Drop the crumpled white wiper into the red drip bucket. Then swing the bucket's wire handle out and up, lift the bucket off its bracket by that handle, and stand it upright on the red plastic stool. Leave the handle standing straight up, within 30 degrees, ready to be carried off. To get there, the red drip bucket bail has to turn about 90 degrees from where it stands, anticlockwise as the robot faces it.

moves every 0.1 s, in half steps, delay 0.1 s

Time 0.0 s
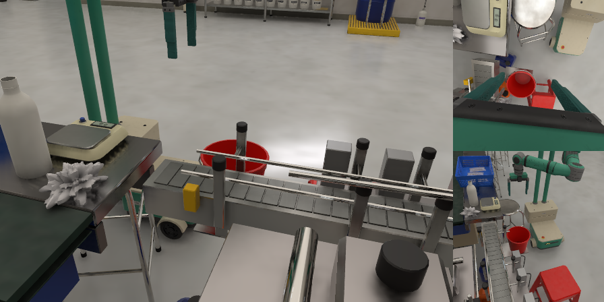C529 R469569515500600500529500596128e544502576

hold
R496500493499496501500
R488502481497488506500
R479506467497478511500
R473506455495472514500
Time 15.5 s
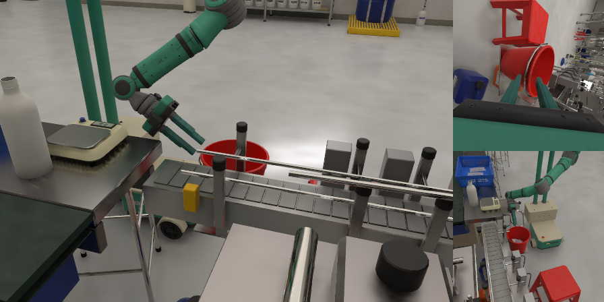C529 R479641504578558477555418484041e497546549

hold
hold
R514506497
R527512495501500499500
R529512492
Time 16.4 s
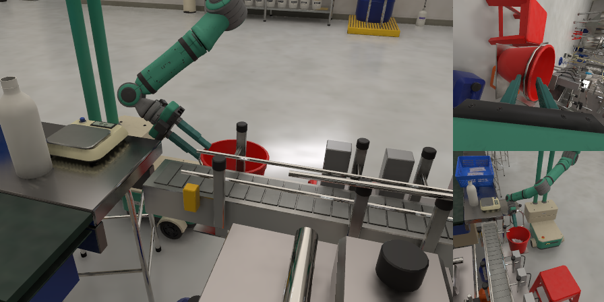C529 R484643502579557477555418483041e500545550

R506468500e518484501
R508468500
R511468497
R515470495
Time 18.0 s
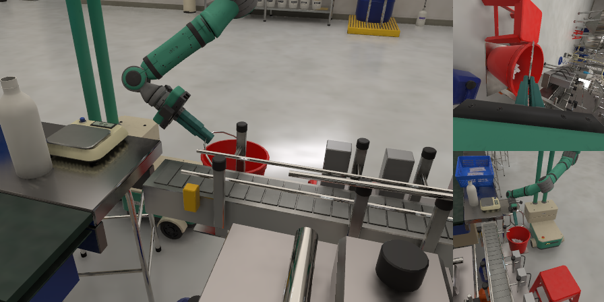C529 R489632501577559477557420483004e508536551

R518480495511500532500e576470536
R521480495511500535500
R522482494511500535500
R522484494511500535500
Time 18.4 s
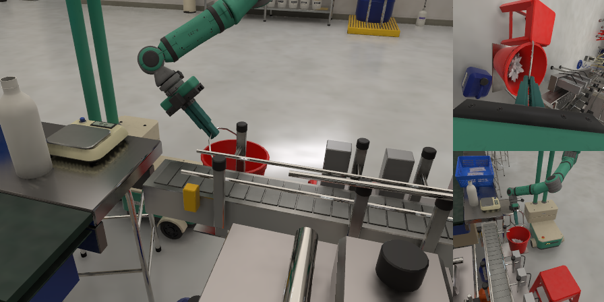C529 R493627500559579482575438477004e527528560

R524484492509500534500
R527486492509498534500
R527488492511498535500
R527490492511500535500
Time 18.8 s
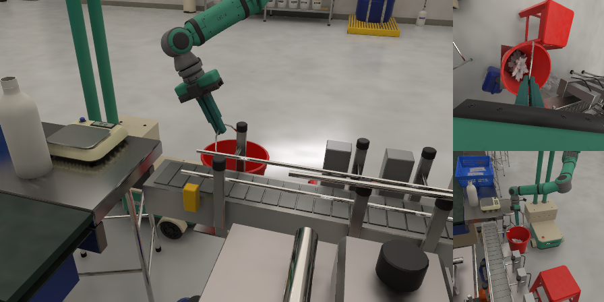C529 R498624498537592489588461473004e539525570

R527492492509500534500
R528494491509500534500e535522541
R528496491509500534500
R522498494508500527500
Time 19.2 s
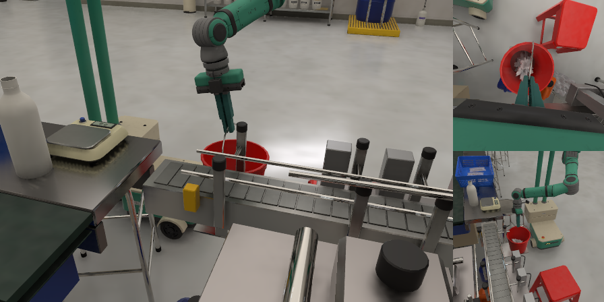C529 R503622497516599496594484471004e545528577

R515498495505500518500
R508500497503500511500
R499500499
R500500500
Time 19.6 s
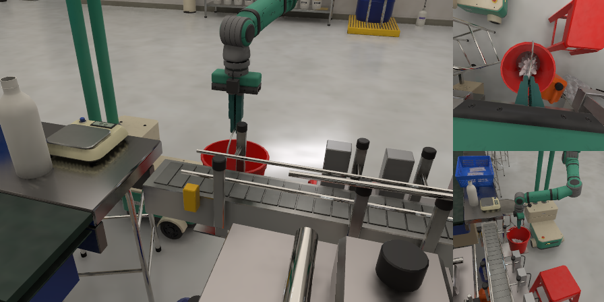C529 R506622495500600501596500471004e548531581

hold
R504500501
hold
R503486500
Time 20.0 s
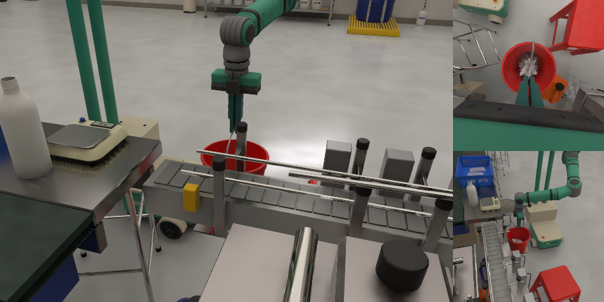C529 R507622496500600500596500471004e548531581

R501466501
R513452510499496499500
R535452527500486500500
R561464546500478500500
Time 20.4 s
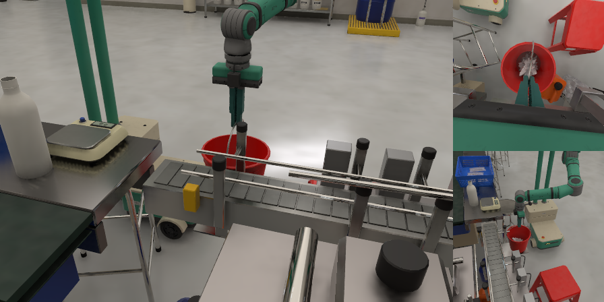C529 R509615497501600500596499473004e552526584

R578484560500474500500
R590496565500472500500
R594500561501470501500
R598502554501470501500
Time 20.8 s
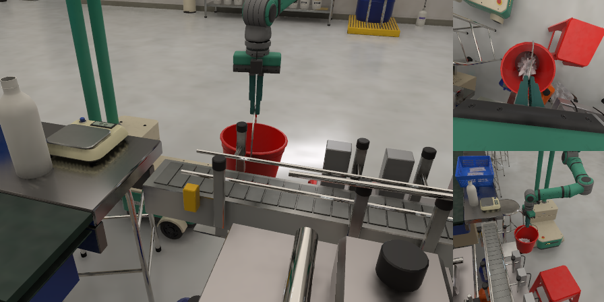C529 R526612510500600500600500493004e562524601

R602504547500470500500
R606506539500470500500e523508560
R607506532501470499500
R607506530501470499500
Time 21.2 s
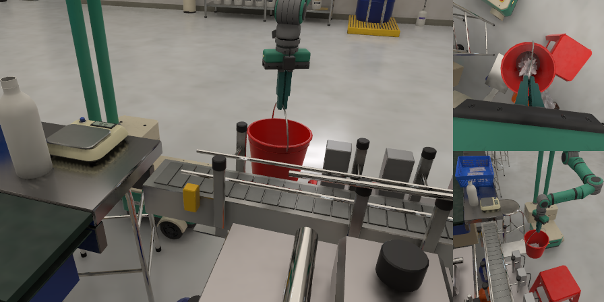C529 R545613519500600500599500513004e566525612

R608506528500470497500
R608508528499472499500
R608508528500472500500
R608506528500470500500
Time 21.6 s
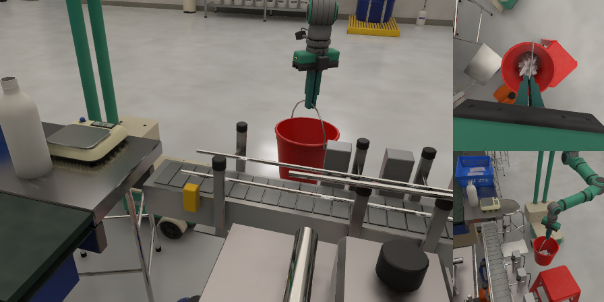C529 R568615525500600500594500534004e569526620

R607506527500470497500
R607508527500472497500
R608508528500472500500
R607510527500472500500
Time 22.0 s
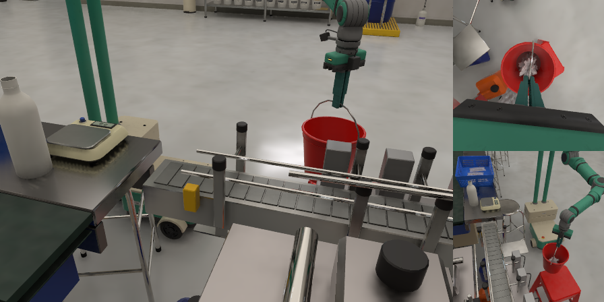C529 R592617531500600500584500554004e569527623

R603516525500472497500
R583532520500476497500
R556556514500484497500
R529572508
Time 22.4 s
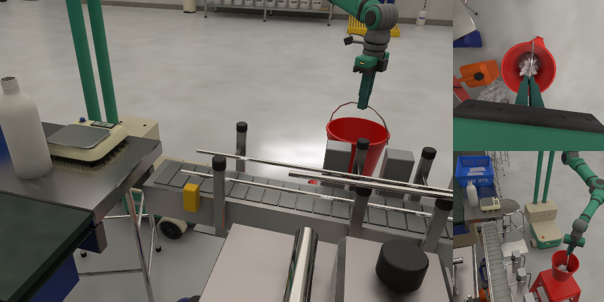C529 R613621536499600500572501570004e568530620

R511572503501498499500
R501570501
R499566499
R499556499
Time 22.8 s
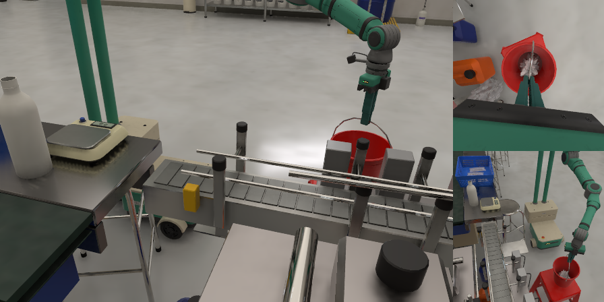C529 R617639538500600500569500572004e564541613

R499540499
R500524500
R500516500
R500510500
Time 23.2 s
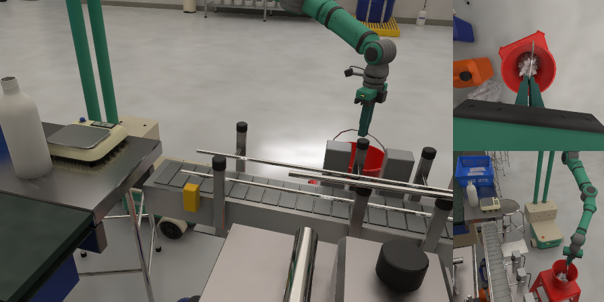C529 R617647537500600500569500572004e562545611

R499504499
hold
hold
R500504500500500500540
R500504500500500500540
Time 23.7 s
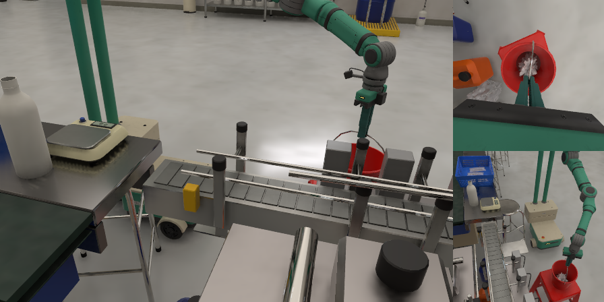C529 R617647537500600500569500572004e562545610

R500504500500500500540
R500500500500500500511
hold
hold
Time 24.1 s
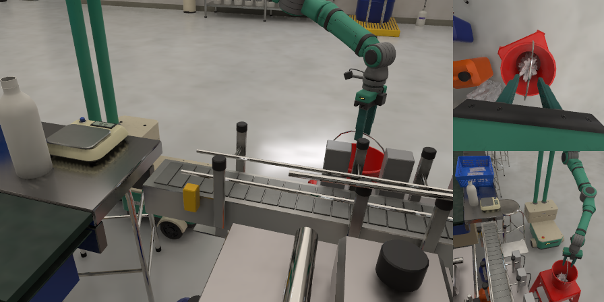C529 R617648537500600500569500572050e561545610

R497488500500500500506
R496470502
R495448506500500500511
R492432509
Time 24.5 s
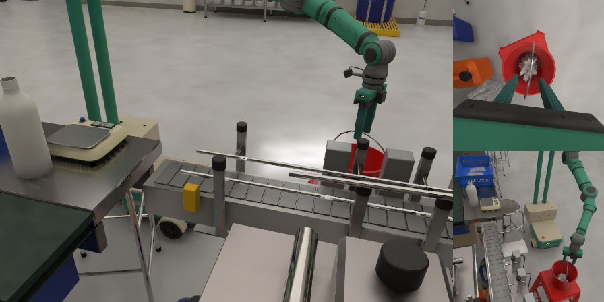C529 R616644538500600501569499572067e564542614

R490424507499500501509
R490426507
R493436504500500500504
R494452503e509480517
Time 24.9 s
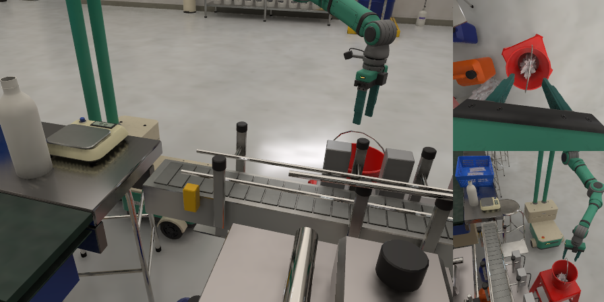C529 R614628539501600500569500572080e568533622

R496472502
R499488501
hold
R500500500
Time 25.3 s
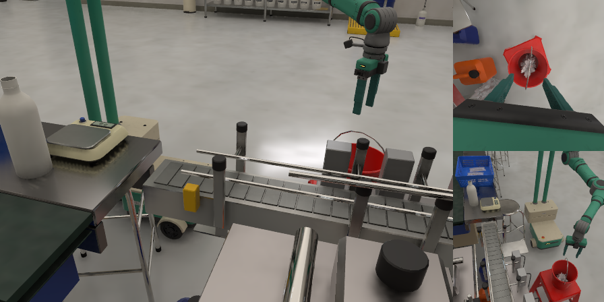C529 R614623539501600500569499572080e569531623

hold
hold
hold
hold
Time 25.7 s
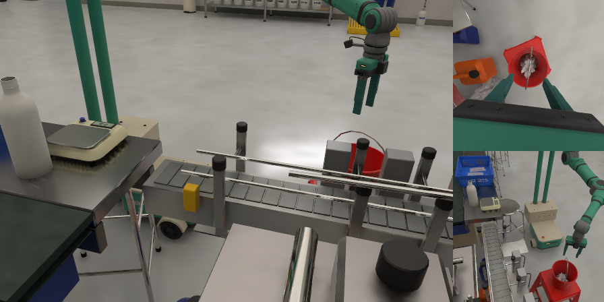C529 R614623539501600500569500572080e569531623

hold
hold
hold
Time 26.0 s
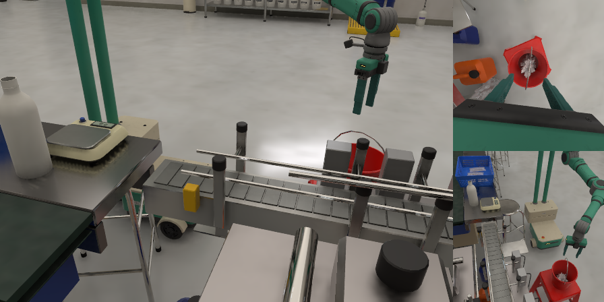C529 R614623539501600500569500572080e569532623

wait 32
R500500500
R500500500
R501500501
hold
hold
hold
R500500500
R499500499
hold
hold
hold
hold
hold
hold
hold
hold
hold
hold
hold
hold
hold
hold
hold
hold
hold
hold
hold
hold
R500498500
R499500499
R499500499
hold
hold
hold
hold
hold
hold
hold
hold
hold
hold
hold
hold
hold
hold
hold
hold
hold
hold
hold
hold
hold
hold
hold
hold
hold
hold
hold
R500498500
hold
R503500503
hold
hold
R500500500
hold
R499500499
hold
hold
hold
hold
hold
hold
hold
hold
hold
hold
hold
hold
hold
hold
hold
hold
hold
hold
hold
hold
hold
hold
hold
hold
R499500499
hold
hold
hold
R500498500
R501498501
hold
hold
hold
hold
R500500500
done
